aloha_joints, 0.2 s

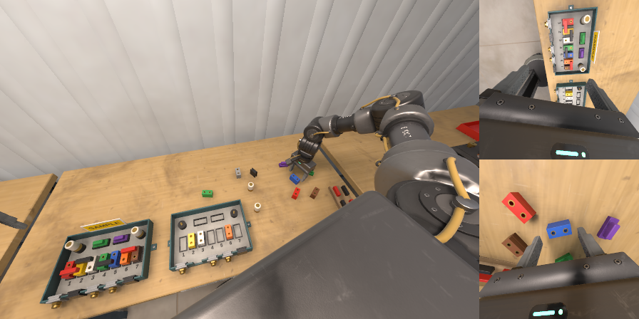R joints 80 64 -121 86 -49 -2 16, 427 -539 62, 0 0 -100, 99 12 0, 68. L joints 132 52 -127 124 -74 19 -147, 429 370 373, 0 0 -100, 84 -54 0, 110. Torso joints 915. Base. Head -28 49. Camera 118 -38 758, 58 -31 -75, -48 -88 0
[2.302, 0.909, -2.224, 2.157, -1.297, 0.329, -2.563, 1.00, 1.388, 1.113, -2.107, 1.506, -0.864, -0.037, 0.283, 0.62, 0.915, 0.000, 0.000, 0.000, -0.497, 0.851]

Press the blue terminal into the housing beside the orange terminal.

[2.302, 0.908, -2.224, 2.157, -1.297, 0.329, -2.562, 1.00, 1.318, 1.077, -2.106, 1.445, -0.803, -0.030, 0.270, 0.62, 0.914, 0.000, 0.000, 0.000, -0.497, 0.851]
